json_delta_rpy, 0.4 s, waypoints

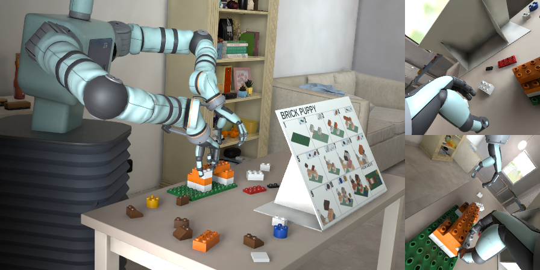R 465 -98 63, 2 1 -100, 56 83 2, 20, tips 13 15 105, 14 56 106, 5 38 53. L 500 105 101, 0 0 -100, -100 8 0, 46, tips 12 -10 104, 17 -68 105, 3 -68 105. Base. Camera 658 -1454 467, -15 96 -22, 99 17 5

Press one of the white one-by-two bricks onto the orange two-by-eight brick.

{"right": {"position": {"x": 10.5, "y": -9.9, "z": 29.3}, "rotation": {"roll": 0.0, "pitch": 0.0, "yaw": -9.6}, "grip": 0.37, "thumb": {"thumb_x": -0.1, "thumb_y": -8.1, "thumb_z": 0.0}, "index": {"index_x": 0.1, "index_y": 10.9, "index_z": 0.0}, "middle": {"middle_x": 0.0, "middle_y": -0.5, "middle_z": 3.0}}, "left": {"position": {"x": 0.0, "y": 0.1, "z": -0.1}, "thumb": {"thumb_x": -0.1, "thumb_y": 0.0, "thumb_z": 0.0}, "index": {"index_x": 0.0, "index_y": -0.1, "index_z": 0.0}, "middle": {"middle_x": 0.0, "middle_y": -0.2, "middle_z": 0.0}}, "base": {"forward": 0.0, "left": 0.1, "turn_left": 0.0}}
